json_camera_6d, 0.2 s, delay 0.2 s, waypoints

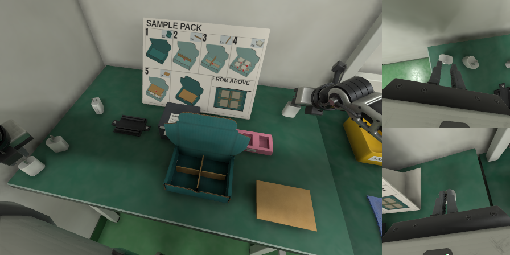R 352 -86 625, 1 -6 100, 99 17 0, 6. L -455 76 491, -35 38 86, 55 -65 52, 22. Base. Head 17 52. Camera 534, 0 -62 -78
{"right": {"position": [0.352, -0.086, 0.625], "rotation": [0.167, -0.984, -0.060, 0.986, 0.167, -0.003], "gripper": 0.006}, "left": {"position": [-0.455, 0.076, 0.491], "rotation": [-0.755, -0.656, -0.020, 0.553, -0.653, 0.517], "gripper": 0.022}, "base": [0.000, 0.000, 0.000], "head": [0.300, 0.899]}

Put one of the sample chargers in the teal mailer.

{"right": {"position": [0.300, -0.028, 0.561], "rotation": [0.566, -0.821, 0.072, 0.824, 0.562, -0.066], "gripper": 0.006}, "left": {"position": [-0.454, 0.076, 0.491], "rotation": [-0.753, -0.657, -0.024, 0.553, -0.653, 0.518], "gripper": 0.022}, "base": [0.000, 0.000, 0.000], "head": [0.299, 0.899]}
